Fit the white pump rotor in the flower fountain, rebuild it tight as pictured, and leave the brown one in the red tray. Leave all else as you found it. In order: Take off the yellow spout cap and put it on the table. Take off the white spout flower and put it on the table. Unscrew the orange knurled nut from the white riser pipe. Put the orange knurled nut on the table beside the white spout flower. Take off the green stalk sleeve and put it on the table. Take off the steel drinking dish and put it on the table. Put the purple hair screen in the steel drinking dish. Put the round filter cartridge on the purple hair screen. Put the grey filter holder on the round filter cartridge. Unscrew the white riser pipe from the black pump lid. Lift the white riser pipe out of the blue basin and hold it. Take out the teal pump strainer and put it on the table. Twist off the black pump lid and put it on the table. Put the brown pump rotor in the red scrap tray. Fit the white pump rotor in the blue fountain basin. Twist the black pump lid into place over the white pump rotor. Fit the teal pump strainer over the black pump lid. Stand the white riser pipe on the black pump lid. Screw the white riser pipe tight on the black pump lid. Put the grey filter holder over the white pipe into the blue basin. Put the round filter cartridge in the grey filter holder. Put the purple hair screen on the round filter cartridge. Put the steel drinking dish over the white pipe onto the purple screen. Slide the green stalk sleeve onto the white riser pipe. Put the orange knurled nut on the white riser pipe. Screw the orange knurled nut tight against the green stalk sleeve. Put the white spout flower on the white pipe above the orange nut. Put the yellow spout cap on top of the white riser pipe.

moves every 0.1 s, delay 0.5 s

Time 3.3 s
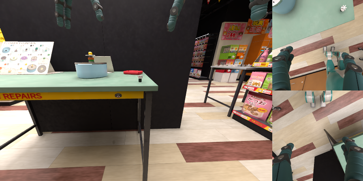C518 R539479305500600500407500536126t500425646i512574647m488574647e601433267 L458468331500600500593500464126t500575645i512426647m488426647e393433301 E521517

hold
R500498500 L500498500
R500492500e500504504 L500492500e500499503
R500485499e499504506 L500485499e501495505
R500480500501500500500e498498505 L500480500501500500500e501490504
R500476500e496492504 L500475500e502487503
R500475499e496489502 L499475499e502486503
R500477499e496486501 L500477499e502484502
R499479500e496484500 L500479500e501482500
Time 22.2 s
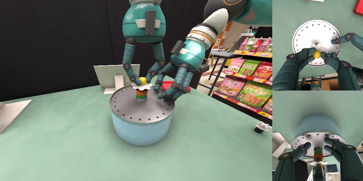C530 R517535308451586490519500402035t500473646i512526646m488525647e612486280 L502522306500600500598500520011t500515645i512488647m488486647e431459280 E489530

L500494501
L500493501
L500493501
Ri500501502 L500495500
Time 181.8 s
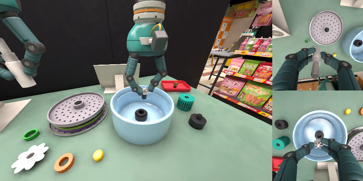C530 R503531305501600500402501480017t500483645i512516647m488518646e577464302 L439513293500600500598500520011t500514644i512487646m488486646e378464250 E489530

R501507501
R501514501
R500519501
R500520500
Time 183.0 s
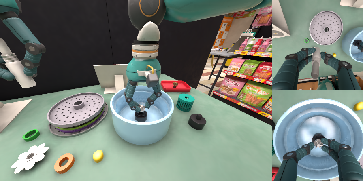C530 R503547305500600500402500480017t500483645i512517647m488518646e576473301 L439513293500600500598500520011t500514644i512487646m488486646e378464250 E489530

Rt500504499i500496499m500496499
Rt500499500i500499500m500499500
Rt500499500i500502500m500502500
Rt500497500i500503500m500503500
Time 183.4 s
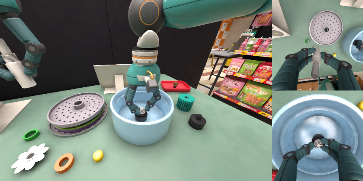C530 R503549305500600500402500480017t500483645i512517647m488518646e575474301 L439513293500600500598500520011t500514644i512487646m488486646e378464250 E489530

Rt500497500i500504500m500504500
Rt500496500i500504500m500504500
Rm500502500
hold
Rm500499500
hold
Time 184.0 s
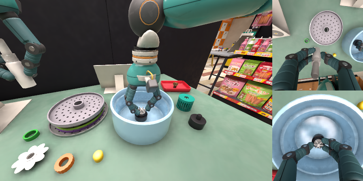C530 R503549305500600500402500480021t500481646i512519647m488520647e576474301 L439513293500600500598500520011t500514644i512487646m488486646e378464250 E489530

R499495500
R500484500
R500474500
R499468500
R507467499t500492500i500507500m500508500
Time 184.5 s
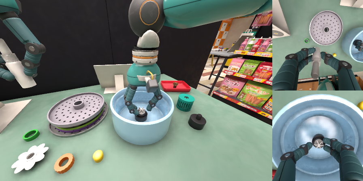C530 R503549305500600500402500480028t500477646i512522647m488523647e576474301 L439513293500600500598500520011t500514644i512487646m488486646e378464250 E489530

R518471497t500485500i500515500m500515500e520479496
R532480495e532482491
R545489494e544488484
R553497493e550491477
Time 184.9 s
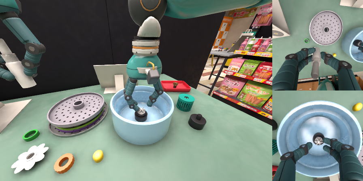C530 R503543305500600500402500480028t500477646i512522647m488522647e576471301 L439513293500600500598500520011t500514644i512487646m488486646e378464250 E489530

R555503493e550492472
R553509493
R551516493
R542524494
